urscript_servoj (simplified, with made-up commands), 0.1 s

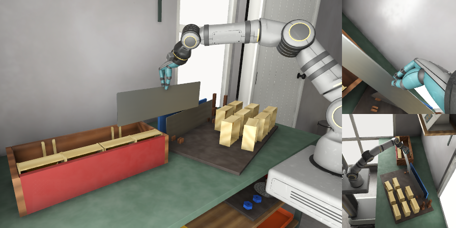R joints 0 38 45 67 -55 56 50, 600 234 267, 5 0 -100, 100 2 5, 0, tips 13 33 105, 21 42 105, 6 43 105. Torso joints 586. Base. Camera -93 755 428, 75 -60 -30, -62 -79 2
servoj([-0.0022, 0.6583, 0.7790, 1.1719, -0.9583, 0.9694, 0.8693])
rq_move(255)
set_thumb([0.013, 0.033, 0.105])
set_index([0.021, 0.042, 0.105])
set_middle([0.006, 0.043, 0.105])
set_torso([0.586])
set_base([0.000, 0.000, 0.0000])

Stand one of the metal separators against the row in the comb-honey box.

servoj([-0.1623, 0.7206, 0.7331, 1.0582, -1.0135, 1.0472, 0.9527])
set_thumb([0.016, 0.051, 0.098])
set_index([0.018, 0.035, 0.103])
set_middle([0.004, 0.037, 0.102])
set_base([0.000, 0.000, 0.0001])
